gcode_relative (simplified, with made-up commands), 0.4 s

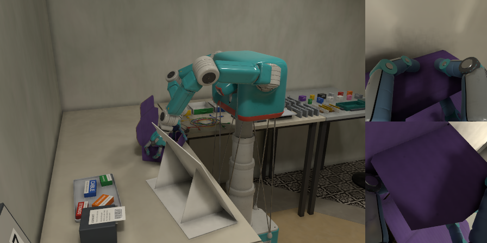R 422 -52 861, 52 66 -55, 33 43 84, 64, tips 0 -37 120, 95 0 109, 0 40 123, -89 0 114. L 547 110 864, 34 -26 -91, 94 18 30, 30, tips 0 24 122, 20 0 121, 0 -20 120, -14 0 118. Base. Camera 837 1508 1538, -28 -90 -34, -95 31 -1

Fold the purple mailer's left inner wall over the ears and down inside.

T1 G91 G1 X0.0 Y0.0 Z0.0 A0.0 B0.0 C0.0 S83.7
T2 G91 G1 X-5.3 Y2.7 Z0.4 A1.0 B1.1 C-0.3 S32.8
T2 M100 (thumb) 0.0 7.6 4.6
T2 M100 (index) 12.1 2.0 5.6
T2 M100 (middle) 0.0 -13.5 6.0
T2 M100 (ring) -12.4 1.0 6.1
